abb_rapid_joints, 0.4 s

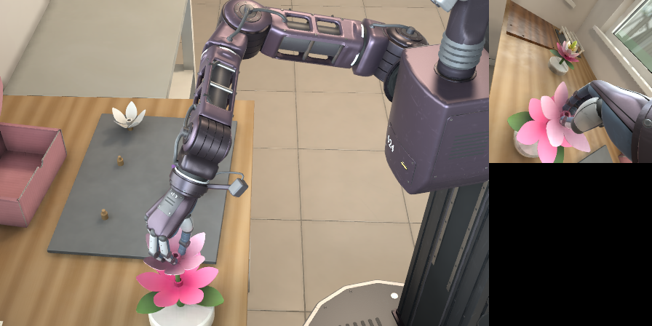R joints 106 13 -107 88 78 -50 54, 551 100 174, -2 4 -100, 86 51 0, 9, tips 14 28 104, 20 49 106, 5 50 104, -9 36 48, -18 35 43. Torso joints 593. Base. Camera 592 783 1003, -17 -71 -68, -97 22 0
MoveAbsJ [105.7,12.6,-106.9,87.9,77.8,-49.8,54.4], vmax, fine, tool0;
g_MoveTo 9.2;
Set_thumb [13.7,28.0,104.1];
Set_index [19.7,49.2,105.5];
Set_middle [5.1,50.5,104.1];
Set_ring [-8.6,35.8,47.7];
Set_little [-18.1,34.9,43.1];
Set_torso [593.4];
Set_base [0.0,0.0,0.0];

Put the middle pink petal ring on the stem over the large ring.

MoveAbsJ [105.3,12.6,-107.1,88.2,77.1,-49.5,54.8], vmax, fine, tool0;
g_MoveTo 0.0;
Set_thumb [15.6,35.2,102.0];
Set_index [18.7,42.5,103.1];
Set_middle [5.1,48.8,104.2];
Set_ring [-8.7,36.0,47.7];
Set_little [-17.8,34.9,42.9];
Set_base [-0.1,0.0,0.0];
